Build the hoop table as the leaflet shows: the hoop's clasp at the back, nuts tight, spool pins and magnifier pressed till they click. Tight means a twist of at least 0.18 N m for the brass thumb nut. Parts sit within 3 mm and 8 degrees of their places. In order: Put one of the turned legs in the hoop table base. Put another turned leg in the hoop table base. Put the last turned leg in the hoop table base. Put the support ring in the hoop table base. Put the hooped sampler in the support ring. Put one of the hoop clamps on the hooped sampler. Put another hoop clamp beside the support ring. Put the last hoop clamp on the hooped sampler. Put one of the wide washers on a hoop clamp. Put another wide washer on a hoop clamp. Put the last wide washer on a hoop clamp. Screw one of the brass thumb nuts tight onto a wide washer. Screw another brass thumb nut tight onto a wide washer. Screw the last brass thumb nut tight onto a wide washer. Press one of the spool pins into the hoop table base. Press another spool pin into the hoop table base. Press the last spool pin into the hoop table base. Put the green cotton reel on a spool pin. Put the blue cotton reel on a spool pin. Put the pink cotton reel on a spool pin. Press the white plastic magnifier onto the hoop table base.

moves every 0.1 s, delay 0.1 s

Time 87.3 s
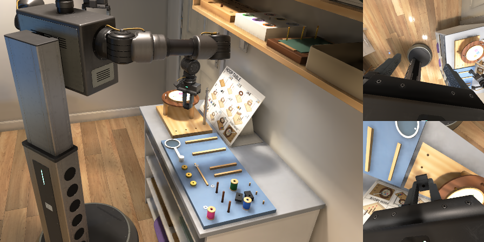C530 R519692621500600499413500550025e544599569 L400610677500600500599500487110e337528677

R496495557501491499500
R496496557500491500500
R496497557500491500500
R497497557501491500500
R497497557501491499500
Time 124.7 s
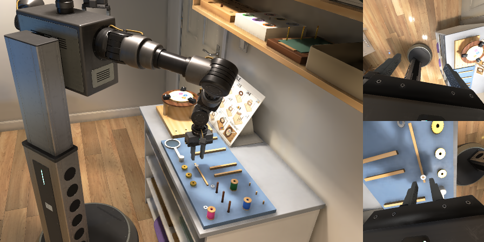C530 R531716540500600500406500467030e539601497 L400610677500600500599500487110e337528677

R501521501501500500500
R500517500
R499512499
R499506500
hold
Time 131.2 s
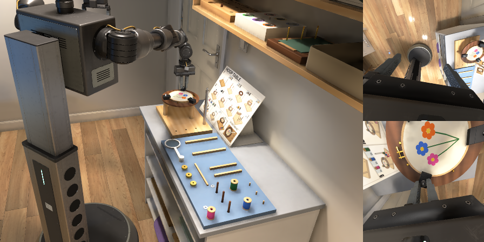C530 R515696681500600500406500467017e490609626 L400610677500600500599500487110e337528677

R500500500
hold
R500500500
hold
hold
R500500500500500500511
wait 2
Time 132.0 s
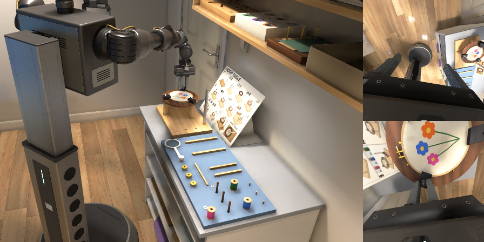C530 R515696681500600500406500467017e490609626 L400610677500600500599500487110e337528677

hold
hold
hold
R501491491e527485490
R501481483500500500503e550472479
R503480473e562472467
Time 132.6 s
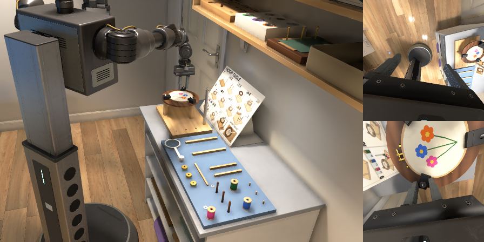C530 R515694679501600500405500467028e494607625 L399610678500600500599500487110e337528677

R502492461
R502499453
R502501449
R502501445
R502502443
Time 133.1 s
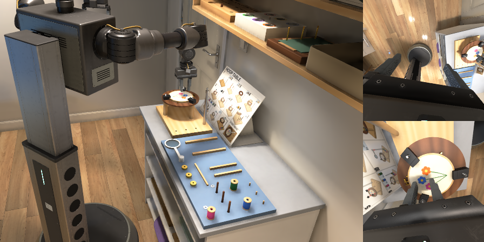C530 R517690658501600501406501467031e523599604 L400610677500600500599500487110e337528677

R503503442
R503504442
R503505442
R503506443
R504506443
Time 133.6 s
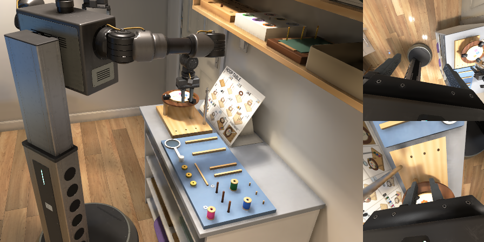C530 R519692628501600501406501467031e540600579 L400610677500600500599500487110e337528677

R504506443
R504506443
R504507443
R505508444
R505508445
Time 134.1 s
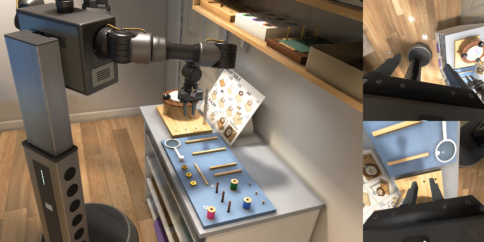C530 R522695598501600500406501467031e548602553 L400610677500600500599500487110e337528677

R505508445
R506508445
R506509444
R506508444
R505508444
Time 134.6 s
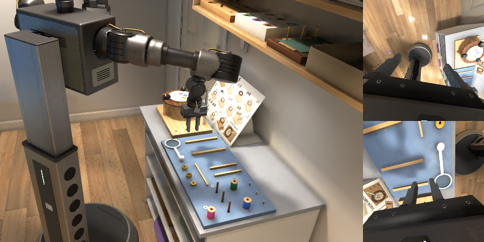C530 R526700569500600500406500467031e548603523 L400610677500600500599500487110e337528677

R505508444
R505509444
R506508445
R506508445e472488451
R506508446e471489455
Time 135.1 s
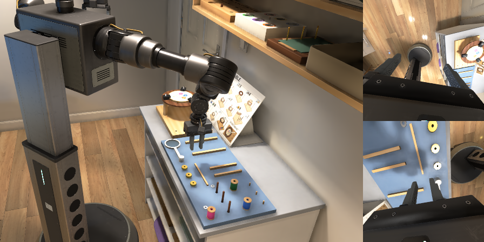C530 R529704540500600500406500467031e538598494 L400610677500600500599500487110e337528677

R505508445e470488460
R505508445e472486466
R505508444e473488470
R506508445
R506508445
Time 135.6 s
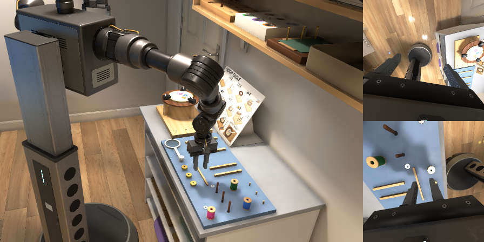C530 R533709511500600500406500467031e524592474 L400610677500600500599500487110e337528677

R506508445
R506508448e483493486
R505507454e486497489
R503505463e492498494
R502503473e498496499
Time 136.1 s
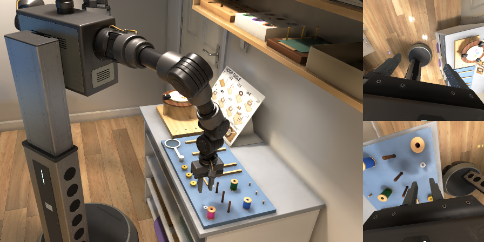C530 R536713485500600500406500467031e515588466 L400610677500600500599500487110e337528677

R502502483e505496504
R501501492
hold
hold
R500500500
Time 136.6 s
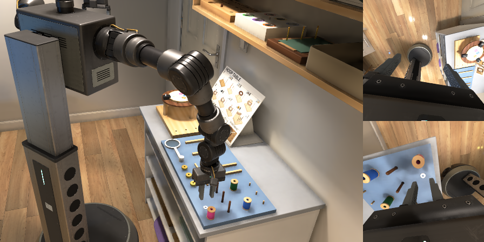C530 R537714479500600500406500467031e515587466 L400610677500600500599500487110e337528677

hold
hold
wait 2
R501512501e511505509
R502523501e523512519
R502527501500500501500e528516524
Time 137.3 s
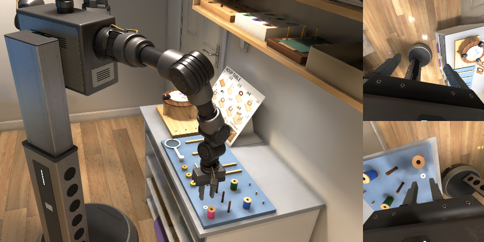C530 R537715478500600500405500467031e517587467 L399610677500600500599500487110e337528677

R502524500e525514523
R500517500e519511519
R499510499e512507513
R499505499e509504508
R499504500
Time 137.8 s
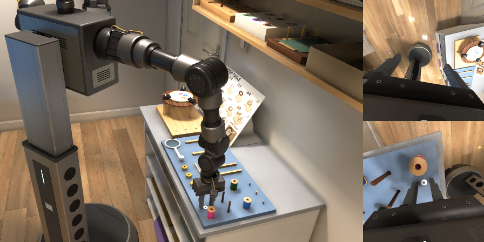C530 R538726479499600500405499467031e528594478 L400610677500600500599500487110e337528677

hold
hold
hold
R500502500500500500469
hold
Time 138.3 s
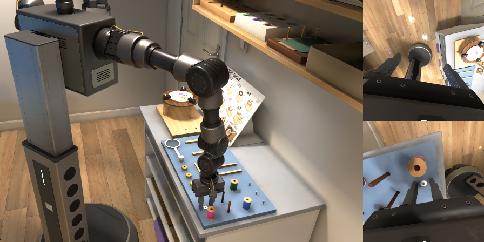C530 R538727479500600500405500467031e529595479 L400610677500600500599500487110e337528677

hold
R501502500
hold
hold
hold
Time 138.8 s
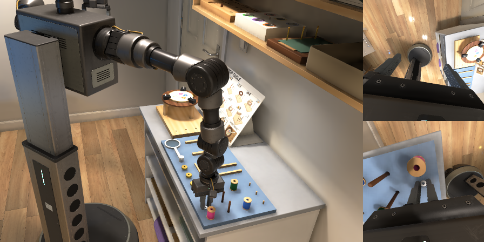C530 R538727479500600500405500467016e529595479 L399610677500600500599500487110e337528677

R501487502e494488493 Le499500500
R500473506e488475488
R499467519e489472490
R498472537e492481493
R497479549
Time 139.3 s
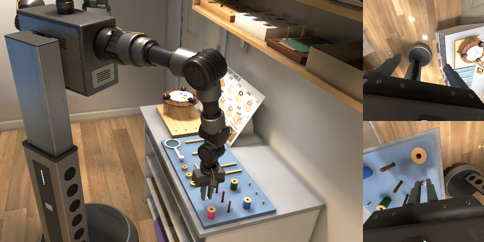C530 R537717484500600500405500468016e525587476 L400610677500600500599500487110e337528676

R498486554
R498490555
R499490554
R498489554
R497489555
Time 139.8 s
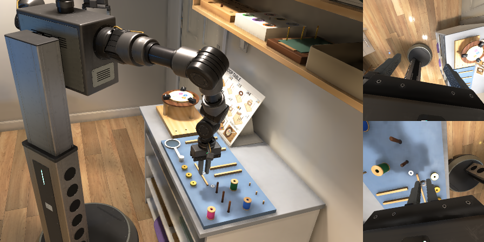C530 R536710512500600500405500467016e527587478 L400610677500600500599500487110e337528677

R497489555
R498489555
R498489555
R498490555
R498490555
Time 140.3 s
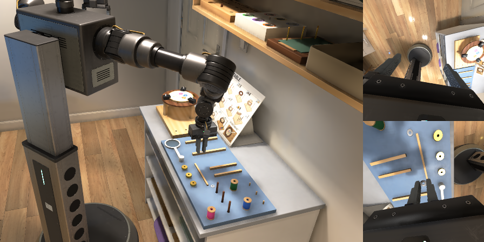C530 R534704541500600500405500468016e536596490 L400610677500600500599500487110e337528677

R497489555
R497489555
R497489555e517514550
R498489555e515509553
R498489555e513503553
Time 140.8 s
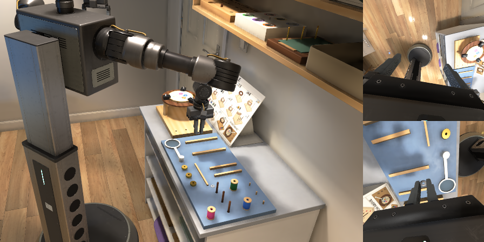C530 R532698570500600500405500467016e545606513 L400610677500600500599500487110e337528677

R497490555e510496558
R497490554e508486558
R497489554e504480558
R497488554e500477557
R498488555e496481555
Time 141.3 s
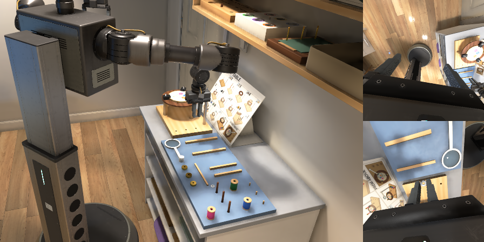C530 R530693598500600500405500467016e549602543 L400610677500600500599500487110e337529676

R498489554e493488553
R497489554e490486552
R498489554e486487550
R498489554e484489548
R497492551e481497545
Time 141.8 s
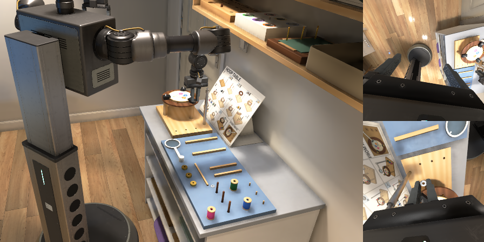C530 R528687627500600499405499468016e544593571 L400610677500600500599500487110e337528676

R498497546e482499540
R499505537e482506533
R500512523e488508522
R499515511e493509512
R500510503e498506505
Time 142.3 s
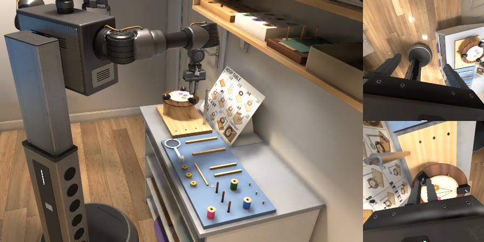C530 R527689646500600499405500468016e534594591 L400610678500600500599500487110e337528677

R500503500e500502501
Re501502499
hold
hold
hold
hold
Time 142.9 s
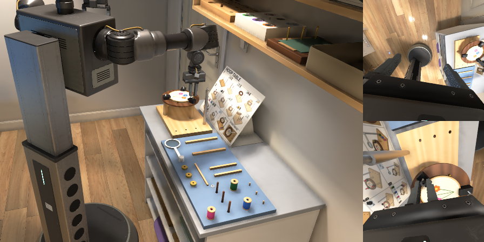C530 R527690646500600500405500467016e534596591 L400610677500600500599500487110e337529676

hold
R501504500
R501508500
R501509500
R500508500
hold
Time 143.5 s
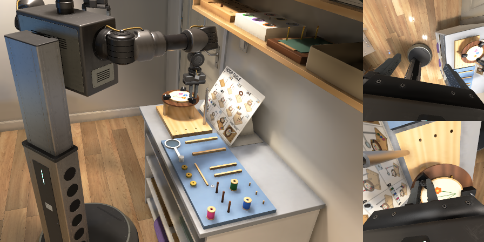C530 R527693646500600500405500467016e533598592 L400610677500600500599500487110e337529676

hold
hold
R500503500
R500506500
hold
hold
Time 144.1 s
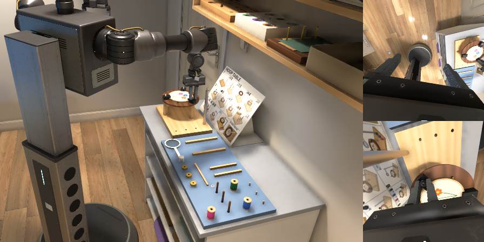C530 R527695646500600500405500467016e533599592 L400610677500600500599500487110e337529676

hold
R500500500500500500512
hold
hold
hold
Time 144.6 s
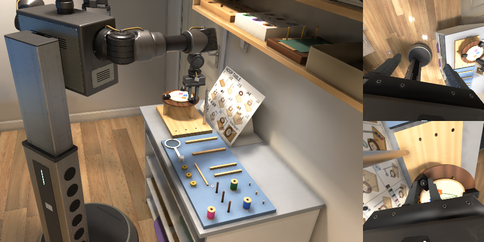C530 R527696646500600500405500467028e533600592 L400610677500600500599500487110e337529676

hold
R500500499
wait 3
R498489493500499500503
R494480483500498500500
R489485468500497500500
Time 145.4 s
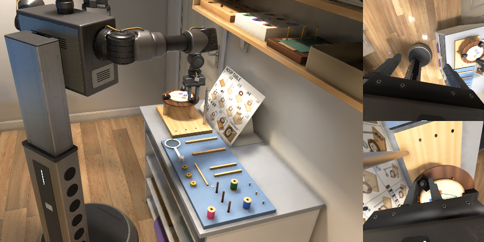C530 R527694645500600500406500467028e534599591 L400610678500600500599500487110e337529676

R486497454500496500500
R488504446500495500500
R493507446500494500500
R498509445499494501500
R501510446499494501500
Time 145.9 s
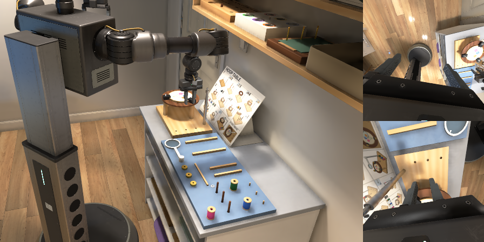C530 R522692623501600501409501460031e544597572 L400610677500600500599500487110e337529676

R505509446500494500500e510502453
R508509446500494500500e508501450
R509510446500494501500e505501449
R510511447499494501500e503504446
R511510448500495500500e499504445
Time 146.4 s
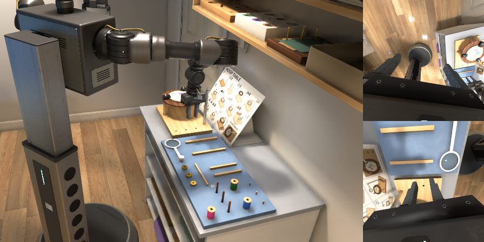C530 R526697594500600500414500450031e549598546 L400610677500600500599500487110e337528677

R512510447500495500500
R512510447500494500500
R512510447499494500500
R511510447500494500500
R511510448500494500500
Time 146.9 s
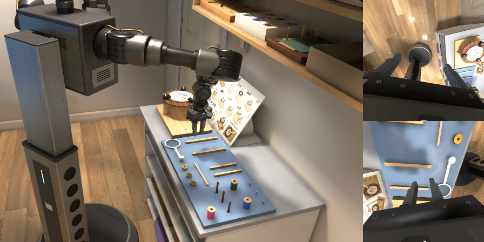C530 R532702566500600500419500441031e547600517 L400610677500600500599500487110e337528677

R511511446500494500500
R512510447500494500500
R512510447500494500500
R511510448500494500500
R511510449500494500500
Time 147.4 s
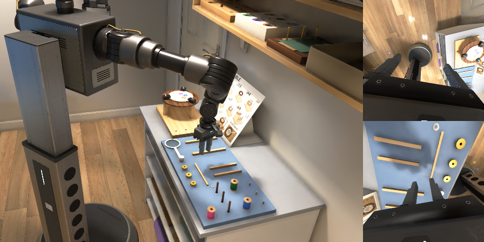C530 R539708539500600500426500432031e537599492 L400610677500600500599500487110e337528677

R511509450500495499500
R509508456500495499500
R508507462500496500500
R506505472500497500500
R504503480500498500500
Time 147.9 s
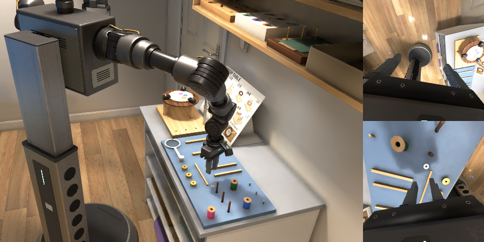C530 R545713515500600500433500426031e528595479 L400610677500600500599500487110e337528677

R502502490e500497499
Re502498501
hold
hold
hold
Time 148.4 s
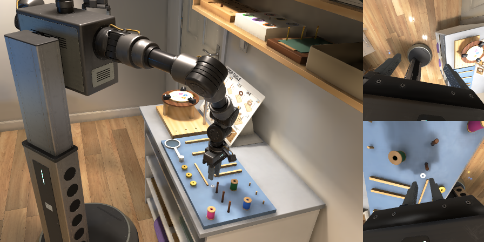C530 R546714509500600500434500424031e527594478 L400610677500600500599500487110e337528677

hold
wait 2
R501511500
R502523500
R502527501500499500500
R500524501
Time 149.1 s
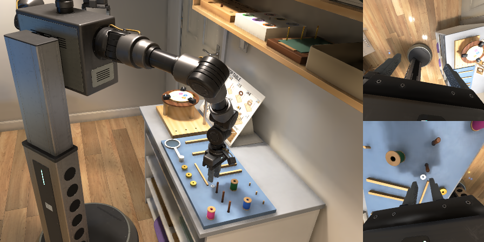C530 R547718509500600500434500425031e530596481 L399610677500600500599500487110e337528677

R499517500
R499510499
R500505500
R500503500
R500502500
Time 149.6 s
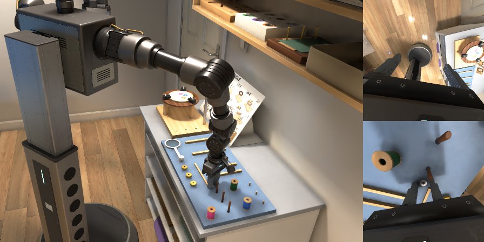C530 R547727509500600500435500424031e535599488 L400610677500600500599500487110e337528677

hold
hold
R500501500500500500469
hold
hold
hold
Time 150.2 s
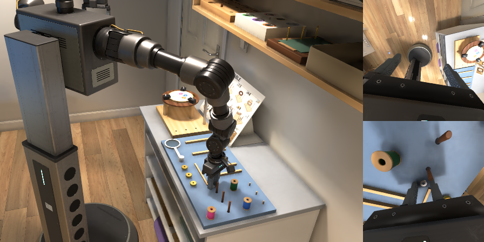C530 R547727509500600500435500424028e535599488 L400610677500600500599500487110e337528677

R500501499500500500510
hold
hold
hold
hold
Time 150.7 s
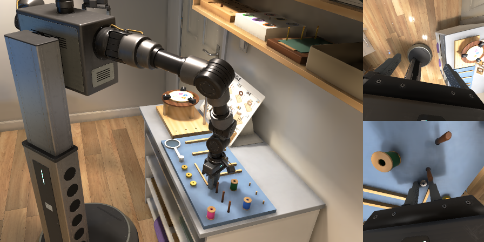C530 R547727509500600500435500424026e535599488 L400610677500600500599500487110e337528677

R500500501500500500474
hold
hold
hold
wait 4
R499485500
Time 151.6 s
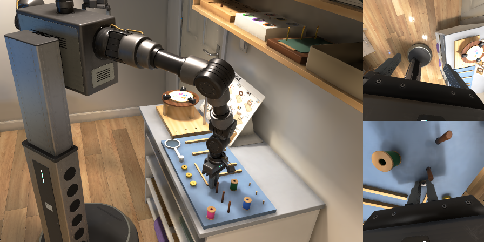C530 R547727509500600500435500424016e535599488 L400610677500600500599500487110e337528677

R498471502e488484480
R495463511e487482482 Le500499500
R491464523500501500500
R487473537
R484483547500502501500
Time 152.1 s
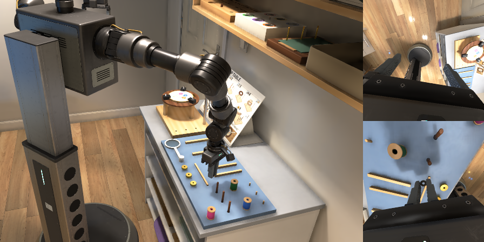C530 R545714514500600500434500424016e530593481 L399610677500600500599500487110e337528677

R482490552
R482491551499502500500
R481491551
R481490551500502500500
R481490552
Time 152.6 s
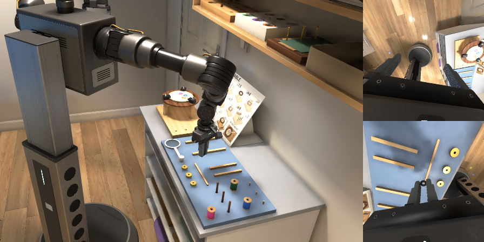C530 R535707539500600499432500426016e537598492 L400610677500600500599500487110e337528677

R481491551500502500500
R481491551
R482491551500502500500e517508555
R482491552e515505559
R481491551500502500500e511504561
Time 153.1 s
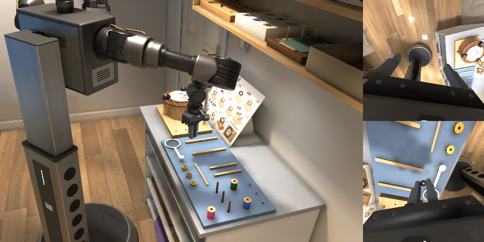C530 R525702566500600500430500429016e546605516 L400610677500600500599500487110e337528677

R480491550
R481491551500502500500e503498562
R481491551e500491563
R482491551500502500500e495488563
R481492551e491485562
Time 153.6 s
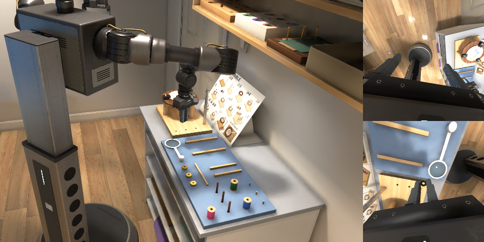C530 R514697592500600500428500431016e548604549 L400610677500600500599500487110e337528677

R481492551500502500500e487485559
R481492551e484490554
R481493550500502500500e482496548
R481494551e479498547
R482495551501502500500e477496545
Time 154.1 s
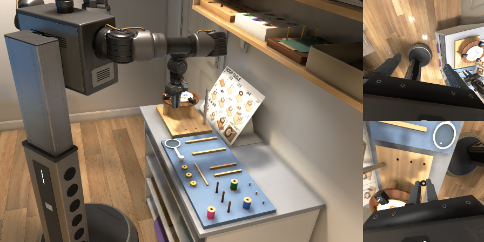C530 R504693619500600499425500433016e540599579 L400610677500600500599500487110e337528677

R482496551501502500500
R482495549
R483496544500501500500
R486497536
R490498527501501500500
